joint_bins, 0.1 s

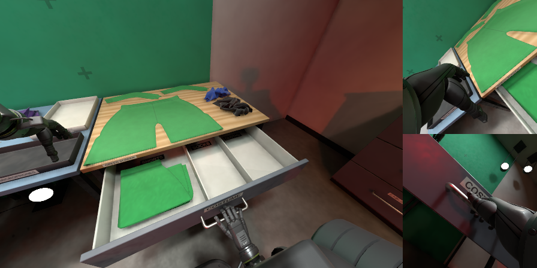R joints -37 45 -41 119 -112 -60 124, 283 -176 11, 84 6 -53, 53 4 85, 0, tips 53 81 66, 20 68 89, 4 70 93, -11 66 89, -31 55 76. L joints 127 60 -115 110 81 -67 52, 536 262 312, 0 0 -100, -100 0 0, 81, tips 13 10 103, 18 -89 104, 3 -90 105, -11 -90 102, -24 -88 86. Torso joints 547. Base. Head -20 40. Camera 132 -28 596, 72 -26 -65, -34 -94 0

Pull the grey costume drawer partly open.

126 128 127 128 126 126 128 0 128 128 128 128 128 128 128 128 128 128 128 128 128 128 128 128 128 128 128 128 128 128 255 128 128 128 128 128 128 128 128 128 128 128 128 128 128 128 128 128 128 128 128 128
